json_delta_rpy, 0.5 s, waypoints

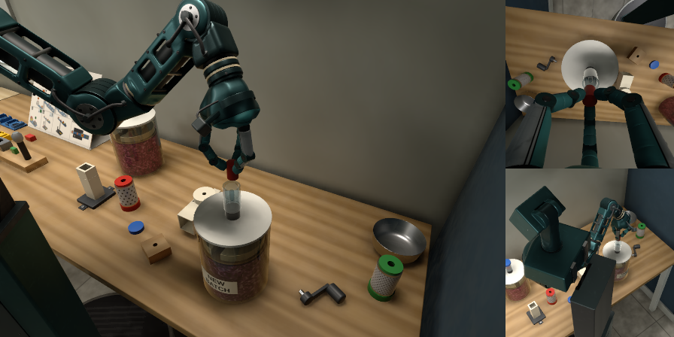R -52 -513 342, 1 1 -100, 82 57 1, 17, tips 0 -16 152, 14 8 152, -16 9 151. Base. Camera -533 -532 671, 81 -3 -58, -4 -100 0

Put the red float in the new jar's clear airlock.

{"arm": {"position": {"x": -1.0, "y": -0.6, "z": -4.1}, "rotation": {"roll": -0.1, "pitch": 0.3, "yaw": -2.0}, "grip": 0.02, "thumb": {"thumb_x": 0.0, "thumb_y": 7.9, "thumb_z": -3.7}, "index": {"index_x": -11.4, "index_y": -6.1, "index_z": -5.7}, "middle": {"middle_x": 10.3, "middle_y": -5.6, "middle_z": -5.4}}, "base": {"forward": -0.2, "left": 0.0, "turn_left": 0.0}}
